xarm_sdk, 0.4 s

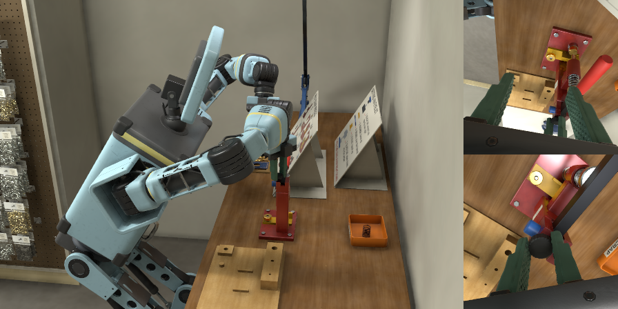R 467 -21 213, 1 0 -100, 66 75 1, 24. L 389 192 260, -1 -50 -87, 100 1 -1, 60. Base. Camera 617 -1642 1041, -16 89 -42, 99 17 -3
right.set_servo_cartesian([467.0, -21.2, 212.7, 179.7, 0.1, 138.4])
right.set_gripper_position(187)
left.set_servo_cartesian([388.8, 192.2, 259.8, -179.3, 29.7, 90.7])
left.set_gripper_position(460)
base.move(0.0, 0.0, 0.0)

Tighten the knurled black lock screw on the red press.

right.set_servo_cartesian([467.0, -21.2, 212.7, 179.7, 0.1, 107.3])
right.set_gripper_position(0)
left.set_servo_cartesian([388.8, 192.3, 259.8, -179.4, 29.7, 90.7])
base.move(-0.1, 0.0, 0.0)
